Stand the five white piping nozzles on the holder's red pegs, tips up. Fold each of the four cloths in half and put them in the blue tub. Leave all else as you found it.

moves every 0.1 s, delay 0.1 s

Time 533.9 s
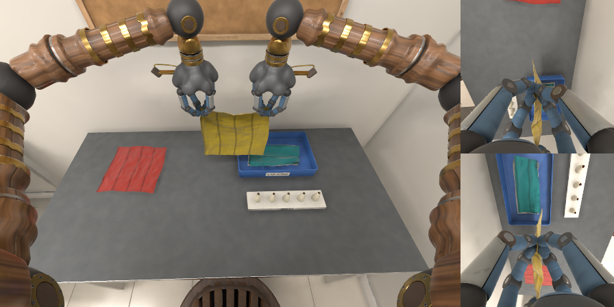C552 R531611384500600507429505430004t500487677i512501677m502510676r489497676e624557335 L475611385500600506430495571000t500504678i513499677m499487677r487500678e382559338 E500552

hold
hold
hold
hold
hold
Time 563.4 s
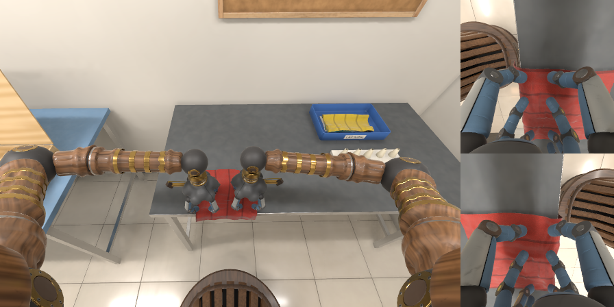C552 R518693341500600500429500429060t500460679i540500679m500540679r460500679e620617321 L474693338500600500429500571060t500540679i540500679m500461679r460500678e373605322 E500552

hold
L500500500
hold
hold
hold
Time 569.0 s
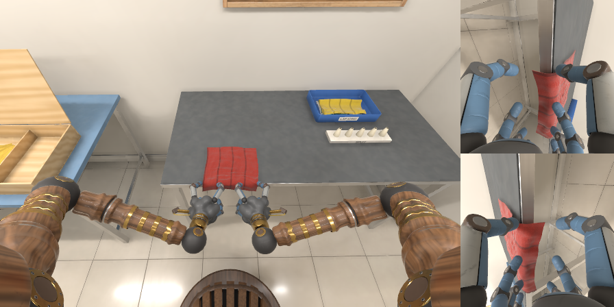C552 R523707355493551586433561458100t500440679i560500679m500560679r440500679e622630309 L476708355508551586433439542100t500559679i560500679m500440679r441500678e379627312 E500552

hold
hold
R500500500t500497500i503500500m500503500r497500500 L500499500
R500500502t500495500i505500500m500505500r495500500 L500499502
R499500505500501500500 L500499504500499500500
R499500507 L500498506
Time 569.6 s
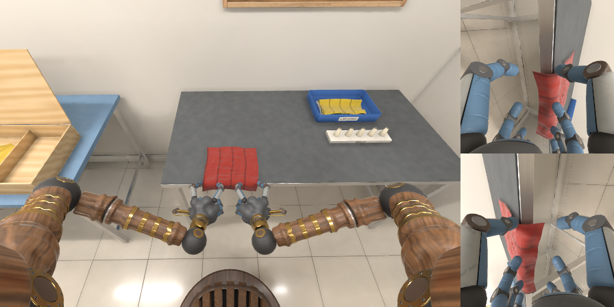C552 R523708356493550586433561459104t500438679i562500679m500562679r438500679e622630309 L476708356508550586433439542100t500559679i560500679m500440679r441500678e379627312 E500552

R499500509500502500500 L500498508500498500500
R500500511501502500500 L500498511
R499500512501502500500 L500499512500498500500
R499500513500503500500 L500499512500497500500
R500500513500503500500 L500499512
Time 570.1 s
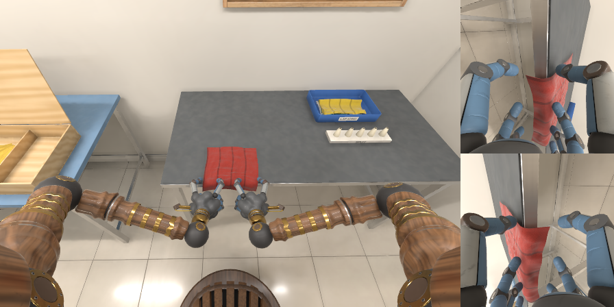C552 R523708361496550587431562462109t500436679i564500679m500564679r436500679e620631309 L476707361505550586432439540100t500559679i560500679m500440679r441500678e380627313 E500552

R500499513500502500500 L500499512501498500500
R500499512500502500500 L500499511501498500500
R500499510 L501499509500498500500
R500499506500501501500 L500499507
R500499504t500502500i498500500m500498500r502500500 L500499504500499500500t500498500i498500500m500502500r502500500
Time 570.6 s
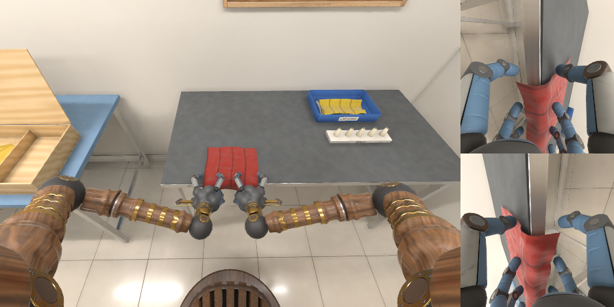C552 R523709368500550587430561464109t500436679i564500679m500564679r436500679e618632310 L476707368501550587430439536100t500559679i560500679m500440679r441500678e382628314 E500552

R500498501t500505499i493500499m500493499r507500499 L500498501t500495499i494500499m500506499r505500499
R500496499t500502500i498500500m500498500r502500500 L500496498t500497500i498500500m500502500r501500500
R501496498t500502500i497500500m500496500r503500500 L500496498t500497500i497500500m500503500r503500500
R501496497t500509499i489500498m500488498r512500498 L500497498t500491498i488500498m500511498r511500498
R500496497t500504500i496500500m500496500r504500500 L500497498t500497500i496500500m500503501r504500501
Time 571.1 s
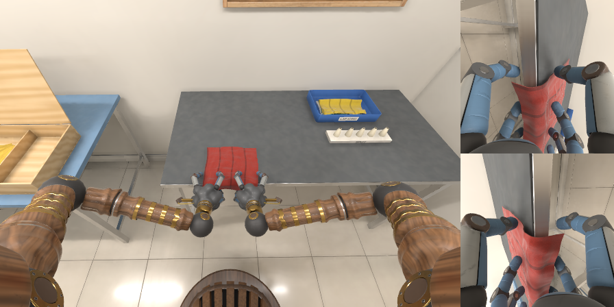C552 R523708369500550587429561465102t500439679i561500678m500561679r439500679e619631310 L476706369500550587430439536093t500556679i556500679m500444678r443500678e382628314 E500552

R500497497t500505499i493500499m500493499r507500499 L500497497t500496499i495500499m500505499r504500499
R501497495t500500501i501500501m500501501r499500501 L500498496t500491498i488500497m500512497r512500497
R501497494t500503500i496500500m500496500r504500500 L500499495t500497501i498500501m500503501r503500501
R501497494t500509498i487500497m500487497r513500497 L499499494t500498500i497500500m500503500r503500500
R500497494t500503501i497500501m500497501r503500501 L499498493t500493499i488500497m500512497r510500498
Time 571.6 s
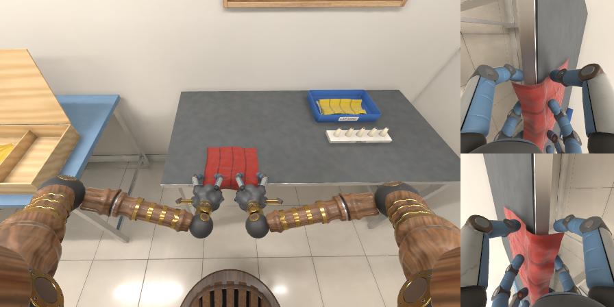C552 R523706367500550587429561465088t500445678i554500678m500553678r447500678e620631310 L476706367500550587430439536071t500545677i545500677m500454677r456500676e382628314 E500552

R500498494t500500501i502500501m500502501r498500501 L499498494t500485495i477500492m500522492r521500493
R501498494t500503500i497500500m500496500r503500500 L499498495m500520493
R501497495t500502500i499500501m500499501r501500501 L499497496t500492498i486501496m500513496r511500497
R501497495i498500500m500498500r502500500 L500496497t500508505i510502505m499490505r488499506
R501497495t500508498i490500497m500490497r510500497 L500495496t500506504i502502502m499499502r496499504
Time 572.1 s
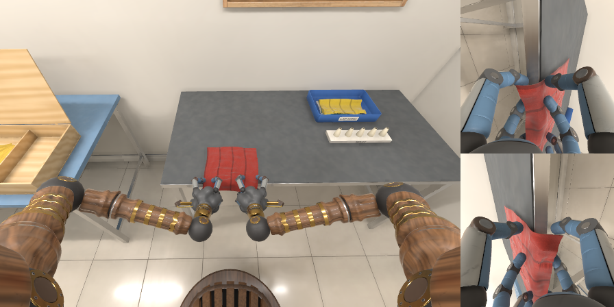C552 R524705365500550587429561465074t500452678i547500678m500546678r454500678e620631309 L476705365500550586430439536047t500532674i533498675m501466675r470501673e381628313 E500552

R501497495t500504500i497500500m500496500r504500500 L499495495t500499500i493502498m499507498r505500500
R501497495t500503501i498500501m500497501 L499497495t500488495i481501492m500520492r519500492
R501497495t500501501i500500502m500500502r500500502 L499496495t500491497i484501494m500515495r513500495
R501498496t500503501i497500501m500498501r503500501 L499497496t500489496i484501493m500515494r514500494
R501498496t500505500i496500500m500495500 L499497496t500494499i493500498m500507498r506500498
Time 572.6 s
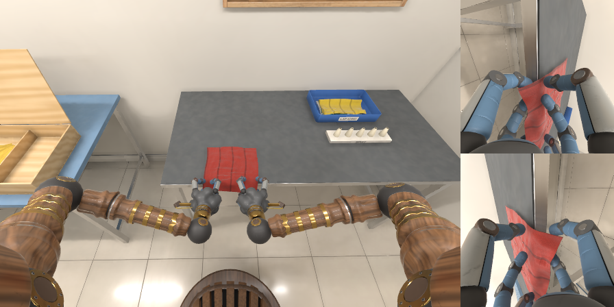C552 R524704363500550587429561465066t500456679i543500678m500542679r457500678e621631309 L475703363500550587430439536032t500528674i523500672m500477672r478500672e380628313 E500552

R501497496t500505500i496500500r504500500 L499497496t500510505i514500507m500487507r486500507
R501497495t500505500i495500500m500495500r505500500 L499497496t500507504i509500506m500492506r492500506
R501497495t500505500m500496500r505500500 L499497496t500507505i513500507m500487507r487500507
R501497496t500504500i496500500r504500500 L498497496t500499500i500500501m500501500r500500501
Rt500505499i493500498m500493498r507500498 Lt500492497i489500495m500512495r511500495
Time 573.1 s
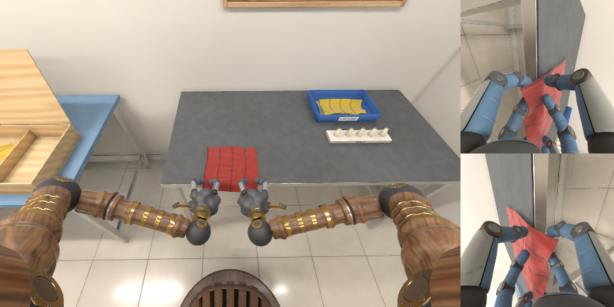C552 R525703361500550587429561465052t500464679i537500679m500535679r464500679e622631308 L475702361500550587430439536040t500532677i528500676m500472677r473500676e379627312 E500552

Rt500501500i498500500m500499500r501500500 Lt500500501i502500502m500497502r496500502
Lm500493503r493500503
R500499499 Li509500504
hold
Lt500501500
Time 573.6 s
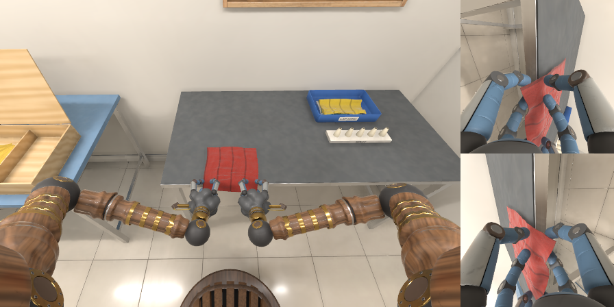C552 R525702360500550587429561465047t500467679i533500678m500533679r467500679e622631308 L474702361500550587430439536043t500531679i531500679m500469679r469500679e379627312 E500552

Rt500502500i498500500m500498500r502500500 L500499499t500498500i498500500m500502500r502500500
R501499498t500503499i496500499m500496499r504500499 L500498498t500496498i494500498m500506498r506500498
R502498497t500508496i489500495m500488495r512500495 L499498497t500498500i498500500m500502500r502500500
R502497496t500503500i497500500m500497500r503500500 L498498497t500498499i497500499m500503499r503500499
R502497496t500501500i498500499m500498499r502500499 L498498497t500493497i490500495m500510495r510500495
R502497496t500505498i492500496m500492496r508500496 L498498497t500497501i497500501m500503501r504500501
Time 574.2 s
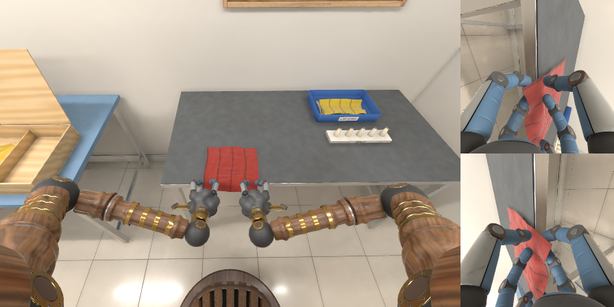C552 R526702359500550587429561465033t500472676i526500676m500525676r474500676e623630308 L474701360500550587430439536038t500529678i529500678m500471678r471500678e379627312 E500552

R502497496t500501501i500500502m500499502r501500502 L498498497i499500502m500501502r501500502
R502498496t500501502m500501503r499500503 L498498497t500500502i501500503m500499503r499500503
R502498496i501500504m500503504r497500504 L498498497t500498499i498500499m500502499r502500499
R502498496t500503501i497500501m500497501r503500501 L498498497t500491496i488500494m500512494r513500494
R502498496t500505500i495500500m500495500r505500500 L498499497t500496500i496500500m500504500r504500500
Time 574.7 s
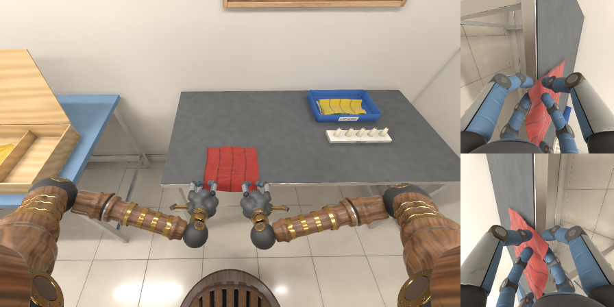C552 R527701358500550587429561465032t500473679i527500679m500526679r474500679e624630308 L473701359500550587430439536030t500525679i524500679m500476679r476500679e378626312 E500552

R502498497t500505500i495500500m500494500r505500500 L499499497
R501498497t500505500i495500500m500495500r505500500 L499498497t500500502i501500503m500499503r499500503
R501499496t500505500i495500500m500495500r505500500 L499498498t500497501i497500501m500503501r503500501
R501499496t500505500i495500500m500496500r505500500 L499499498t500496500i496500500m500504500
R501499497t500505497i492500496m500492496r508500496 L499499498t500498499i496500498m500504498r504500498
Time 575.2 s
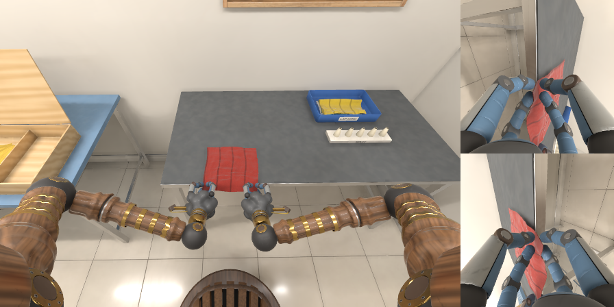C552 R527700356500550587429561465018t500481679i520500679m500519679r481500679e624629307 L472700358500550587430439536019t500520679i519500679m500481679r481500679e377626311 E500552

Rt500502500i497500500m500498500r502500500 Lt500492495i487500493m500513493r513500493
Lt500498499i497500499m500503499r503500499
Rt500502499i497500498m500496498r504500498 Lt500494497i492500496m500508496r509500496
Rt500510494i485500491m500484491r516500491 Lt500499502i505500502m499500502r495499502
Rt500517490i475500484m500475484r525500484 Li505500502m499501502
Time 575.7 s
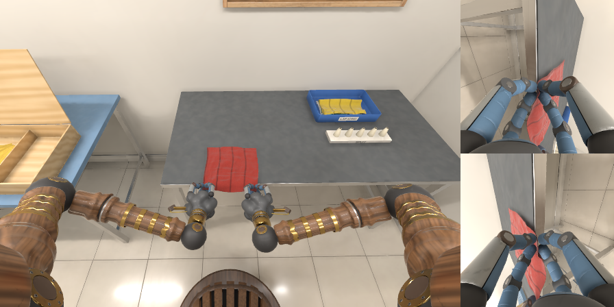C552 R528700356500550587429561465010t500485678i515500678m500514679r485500678e625629307 L472700358500550587430439536008t500515677i513500677m501487677r487501677e377626311 E500552

Rt500517490i475500483m499474483r526501483 Lt500498501
Ri476499484 Lt500496500m499504500
Lt500495500m500505500
Lm500505500
Lt500495500m500506500
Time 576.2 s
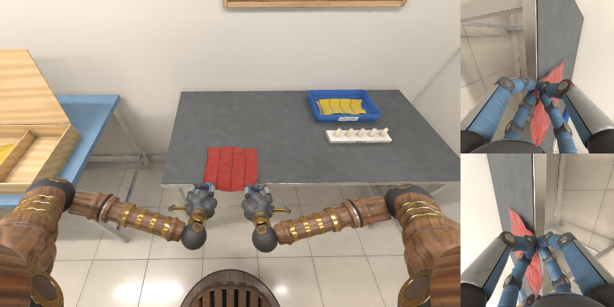C552 R528700356500550587429561465002t500489676i511501676m501511677r489498677e625629307 L472700358500550587430439536003t500511679i518500678m500489679r483500679e377626311 E500552

Lt500494500m500508501
Lt500493499m500509499
Lt500491499i499500500m500507497r501499500
Lt500487492i487500493m499521489r513500493
Lt500479486i476500486m500533481r524500486
